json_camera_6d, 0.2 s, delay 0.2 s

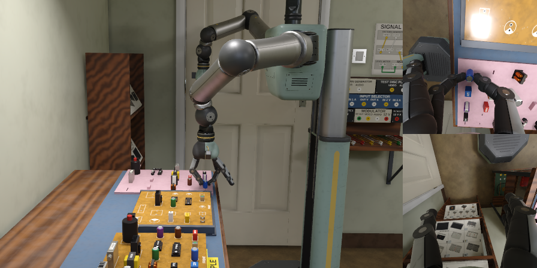R 9 -175 1999, -1 98 19, 0 19 -98, 126, tips 0 -75 145, 23 74 147, 0 74 147, -23 74 147. L 14 166 1413, -1 98 20, -100 -1 -1, 10, tips 0 15 144, 23 -91 139, 0 -14 145, -23 -91 138. Base. Camera 1237, 1 -98 -19
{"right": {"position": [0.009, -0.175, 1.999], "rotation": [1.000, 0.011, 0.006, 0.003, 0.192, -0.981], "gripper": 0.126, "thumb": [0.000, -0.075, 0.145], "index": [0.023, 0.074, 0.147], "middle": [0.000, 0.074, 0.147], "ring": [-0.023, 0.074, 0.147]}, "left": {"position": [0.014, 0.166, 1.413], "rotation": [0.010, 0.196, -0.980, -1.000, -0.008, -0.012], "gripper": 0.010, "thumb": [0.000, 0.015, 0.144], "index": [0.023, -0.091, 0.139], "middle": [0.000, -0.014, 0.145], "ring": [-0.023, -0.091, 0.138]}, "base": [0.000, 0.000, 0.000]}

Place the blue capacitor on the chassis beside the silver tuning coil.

{"right": {"position": [0.009, -0.175, 1.999], "rotation": [1.000, 0.011, 0.006, 0.003, 0.191, -0.982], "gripper": 0.126, "thumb": [0.000, -0.075, 0.145], "index": [0.023, 0.074, 0.147], "middle": [0.000, 0.074, 0.147], "ring": [-0.023, 0.074, 0.147]}, "left": {"position": [0.010, 0.136, 1.338], "rotation": [0.010, 0.195, -0.981, -1.000, -0.007, -0.012], "gripper": 0.000, "thumb": [0.000, 0.003, 0.139], "index": [0.023, -0.085, 0.142], "middle": [0.000, 0.004, 0.138], "ring": [-0.023, -0.080, 0.145]}, "base": [0.000, 0.000, 0.000]}
